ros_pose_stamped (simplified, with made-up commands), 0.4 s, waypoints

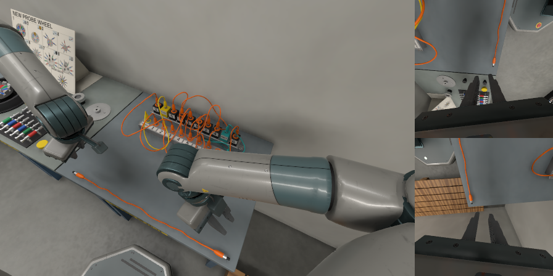R 410 -280 150, 4 -47 -88, 98 -17 14, 27. L 401 238 149, 4 47 -88, -98 -17 -14, 27. Base. Camera 263 -250 682, 58 20 -79, 42 -90 8
right_pose: {position: {x: 0.4104, y: -0.2802, z: 0.1497}, orientation: {x: 0.754, y: 0.610, z: -0.137, w: 0.201}}
right_gripper: {position: 0.0269}
left_pose: {position: {x: 0.4007, y: 0.2377, z: 0.1495}, orientation: {x: -0.753, y: 0.611, z: 0.135, w: 0.201}}
left_gripper: {position: 0.0269}
base: {forward: 0.0000, left: 0.0000, turn_left: 0.000}

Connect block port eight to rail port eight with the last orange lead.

right_pose: {position: {x: 0.3604, y: -0.3007, z: 0.0465}, orientation: {x: 0.655, y: 0.651, z: -0.270, w: 0.272}}
left_pose: {position: {x: 0.3629, y: 0.2636, z: 0.0452}, orientation: {x: -0.654, y: 0.653, z: 0.270, w: 0.271}}
base: {forward: 0.0001, left: -0.0002, turn_left: 0.000}
